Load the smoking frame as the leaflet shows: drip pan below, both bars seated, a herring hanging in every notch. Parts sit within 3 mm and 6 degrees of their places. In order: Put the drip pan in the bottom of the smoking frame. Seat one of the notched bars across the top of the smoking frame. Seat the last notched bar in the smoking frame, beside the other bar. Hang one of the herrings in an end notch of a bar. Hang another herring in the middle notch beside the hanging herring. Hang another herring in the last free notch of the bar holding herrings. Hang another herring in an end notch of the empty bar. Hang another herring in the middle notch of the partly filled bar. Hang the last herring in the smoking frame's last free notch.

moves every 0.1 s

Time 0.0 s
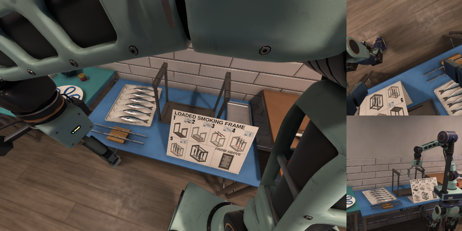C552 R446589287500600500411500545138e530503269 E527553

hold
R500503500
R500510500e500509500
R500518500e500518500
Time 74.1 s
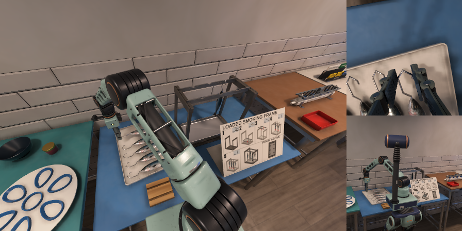C544 R415664380499600502457498590029e470548326 E481544

R501448501497499500500
R502448501496499505500
R504450502495500510500
R506455503494500513500
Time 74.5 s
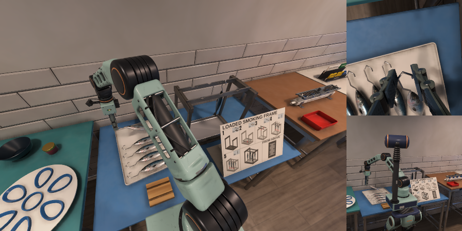C544 R416641380492600496457500590029e478538325 E481544

R505462503492500515500e537484509
R505469503491500516500
R506473503492500516500
R505475502492500516500
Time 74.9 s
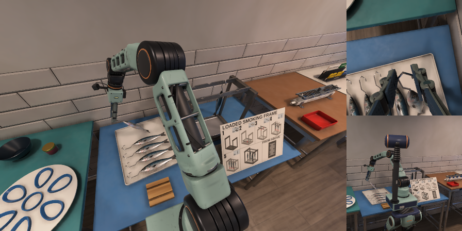C544 R418626381468594485457500590029e494532328 E481544

R504478502492500516500
R504480502492500516500
R505481503492500516500
R505480503492500516500
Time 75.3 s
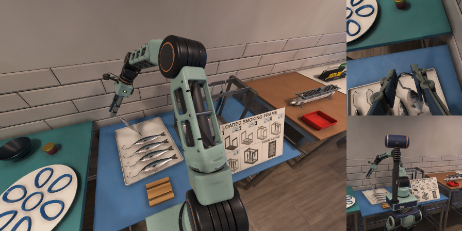C544 R420617382447581475457500590029e506532333 E481544

R504478502492500516500
R503472502492500516500
R502469501493500514500
R501473501495500511500
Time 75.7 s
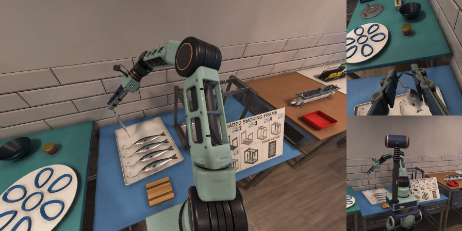C544 R421605383430563467457500590029e516534336 E481544

R500481500496500508500
R500490500
hold
hold
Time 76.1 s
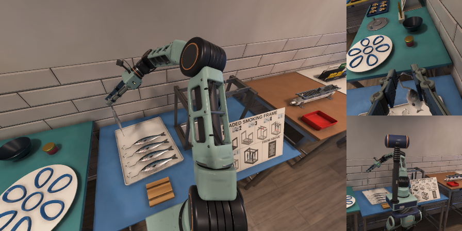C544 R421600383425556465457500590029e518534337 E481544

hold
R506499492500496501500
R513497482500491501500
R522496471500487500500
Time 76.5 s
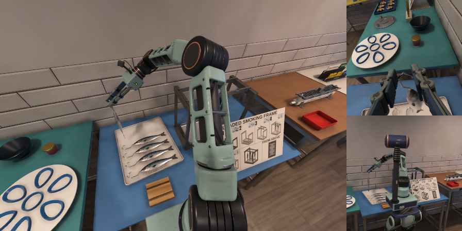C544 R425599378428556458449500586029e519534336 E481544

R528496463500483500500
R532498459500481500500e512493494
R534499457499481499500
R535500456499481499500
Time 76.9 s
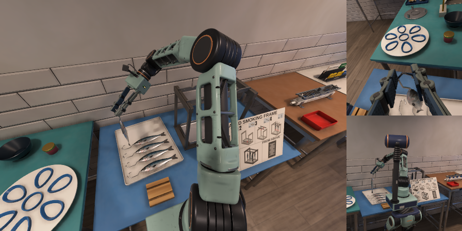C544 R439598360442556441429500570029e524529333 E481544

R535501455500481500500
R535501456500481500500
R536500456499481499500
R536501456499481499500
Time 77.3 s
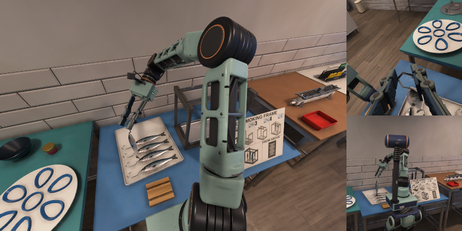C544 R455599340460556427412500548029e527523326 E481544

R535501457500481500500e506488485
R536502457500481500500e506488484
R537502458500481499500e503488482
R537502459500481499500
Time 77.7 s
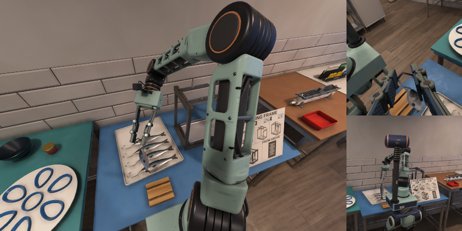C544 R470599322481556419403500523029e530518318 E481544

R536501461500480499500
R536501465499480500500
R535501471499480500500
R534500478500480499500
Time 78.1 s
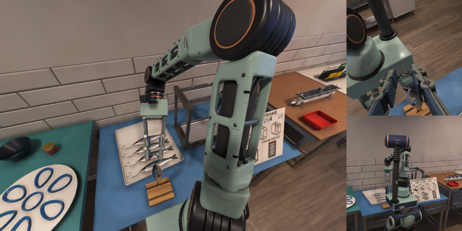C544 R486600308505556417400500494029e529512310 E481544

R532501483500480499500
R530501489500480500500
R528501496500481500500
R526502501500481500500e500500501
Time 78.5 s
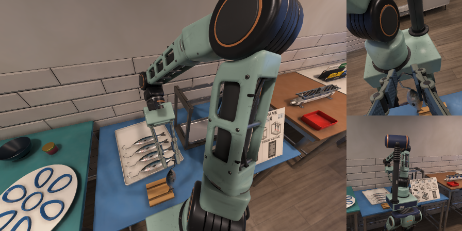C544 R499600304529556422406500465029e527510306 E481544

R523502506500481500500e500501504
R521502511500481500500e499503506
R518502515500481499500
R514501520500481500500
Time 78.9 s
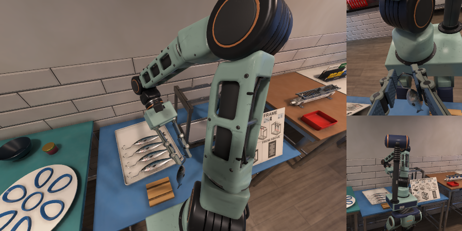C544 R508601309550555434420500440029e527511308 E481544

R512500525501481500500
R509500530501481500500
R506500534500481500500
R501500539500481500500
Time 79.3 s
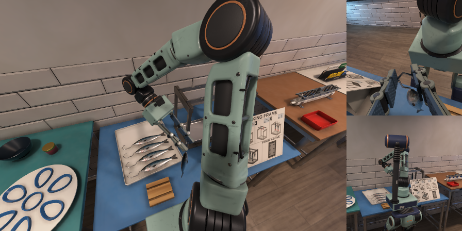C544 R511601323567556451441500420029e525514314 E481544

R497499542500481500500
R493499547500481500500e480509513
R490500551500481500500e471505506
R486499552501482500500e468505504
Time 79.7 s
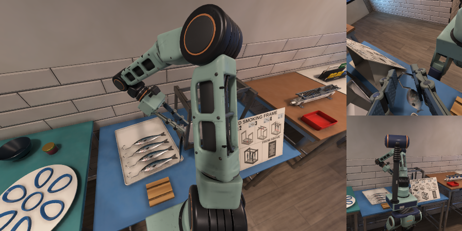C544 R508601344578556471465500406029e517519320 E481544

R484497553501483500500e468506503
R483495553501484500500e469507502
R483495553501485500500e469508502
R483493553501486500500e470509501
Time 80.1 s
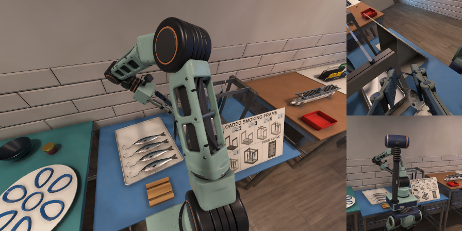C544 R500599367582556489486500401029e504523322 E481544

R484491553501487500500e474512504
R486490554501488500500e481515509
R488491554501489500500e481517510
R489491554501489500500e482519511
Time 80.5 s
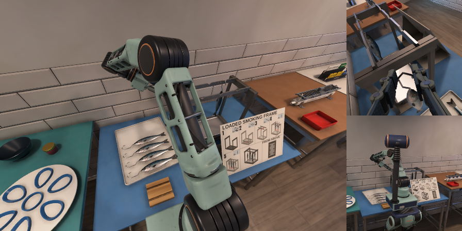C544 R494595390583556502503500400029e494529326 E481544

R489490555501489500500
R493489555501489500500
R498490555501489500500
R507491553501490500500
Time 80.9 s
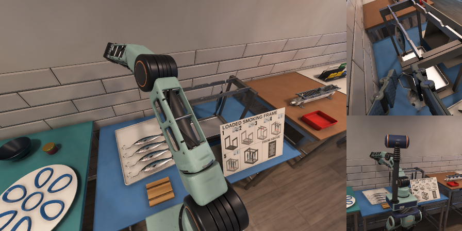C544 R492590414582556514518500402029e488541333 E481544

R517492550501490500500
R533493538501491500500
R546494524501494500500
R554495512501496501500
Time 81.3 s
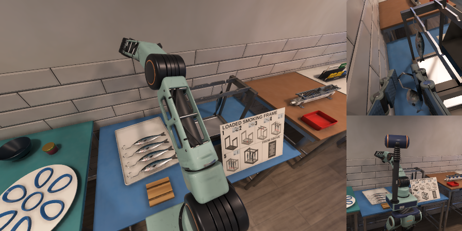C544 R507588428580555523528500404029e494542337 E481544

R555496505500497501500
R555497500500498500500e535474489
R554497497500499500500
R552497497500499500500
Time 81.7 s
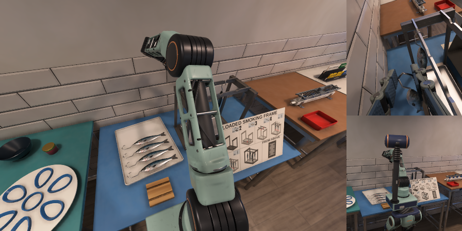C544 R532587428579556526531500405029e508530332 E481544

R549497497500499501500
R539498497
R527499498500499500500
R513499499
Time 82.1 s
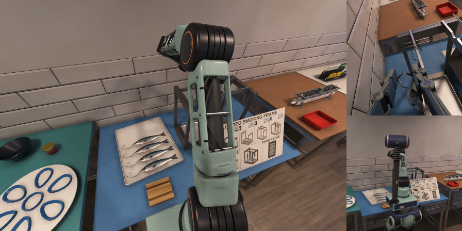C544 R547586427578556527533501405029e517524327 E481544

hold
hold
hold
hold
R503504492
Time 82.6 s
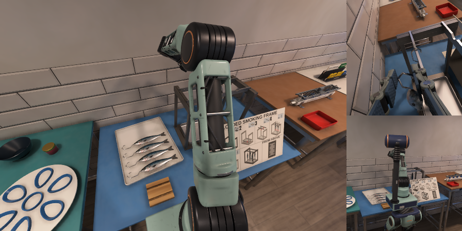C544 R547587427578556527533501405029e517524327 E481544

R506509484
R507511481
R506514483
R504516488
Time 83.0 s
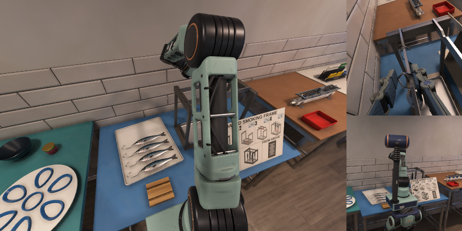C544 R550592419578556528533501406029e518520322 E481544

R502517493
R500517498
R500515500
R500509500
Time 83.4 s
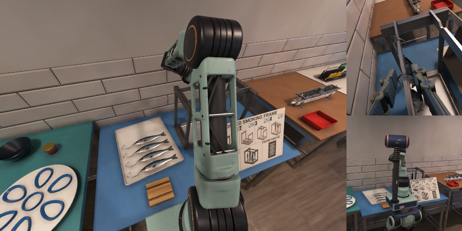C544 R551599418578556527532501405029e518521323 E481544

R500503499500500500514
hold
hold
hold
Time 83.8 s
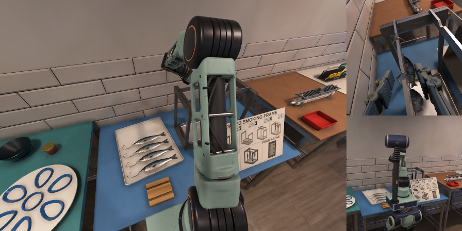C544 R551599418578556527533501405043e518521324 E481544

hold
hold
R493490498
R484480495
R476473491501501501500e497493490
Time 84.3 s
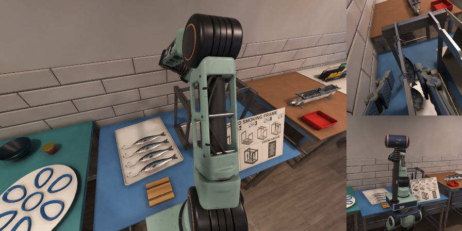C544 R547595417578556527533501405043e517520322 E481544

R473472489502504502500
R474479488504510503500
R473487486507514505500
R472494485508516506500
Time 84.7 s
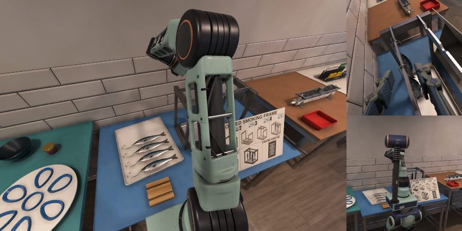C544 R535586412578558521520509402043e514519320 E481544

R472494484508516506500
R471496484508517506500
R471497484508516506500
R470497484509516506500
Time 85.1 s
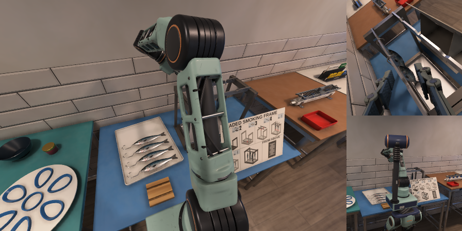C544 R523584405577564510495522403043e508521321 E481544

R470498483509516506500
R470501483508517506500
R471503484508517506500
R472506485508516506500
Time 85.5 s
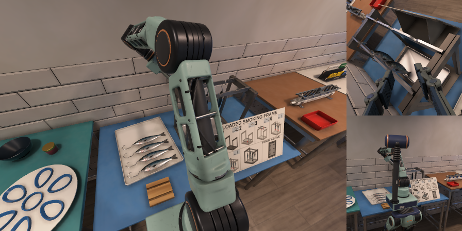C544 R509584397572569501469533411043e503523322 E481544

R473510484508516506500
R474514486508516506500
R474517487508516506500
R474519488507516506500
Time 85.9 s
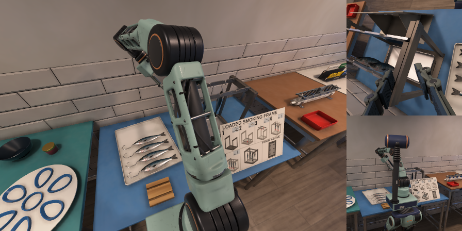C544 R497589391565576493446540426043e500524323 E481544

R475521489507517506500
R475523490507517506500
R476523490507517505500e497506506
R476524490506518505500
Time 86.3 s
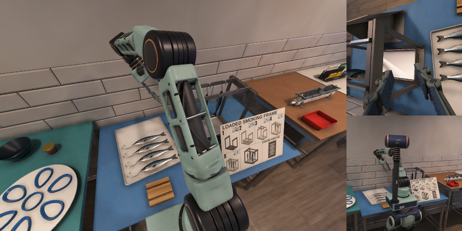C544 R486599386556582487426542448043e497527325 E481544

R476524491506517506500
R476524491507517506500
R476524490506517506500
R476524491506517506500
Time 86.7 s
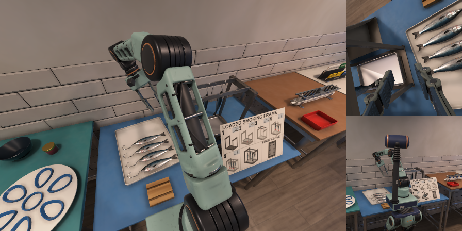C544 R476610382545587481412539473043e495529326 E481544

R475524491506517505500
R475523491506517505500
R475524491507517506500
R476524491507517506500
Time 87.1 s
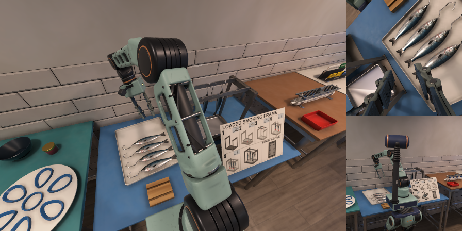C544 R465621378533592480406534501043e493530326 E481544

R476524491507517506500
R476524491506517505500
R476523491506517505500
R475523492507517506500
